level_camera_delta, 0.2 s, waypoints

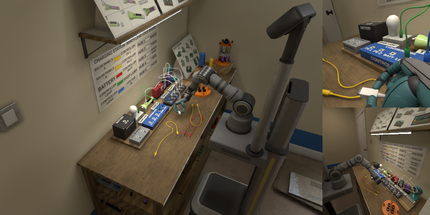R 119 944 1201, 1 61 -80, -100 0 -1, 4, tips 14 26 91, 16 47 92, 5 38 53. Base. Camera 1002, 0 60 80, 100 0 0

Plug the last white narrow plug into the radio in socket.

R500498500500500500496t501507497i501493496m500500501 B500500500
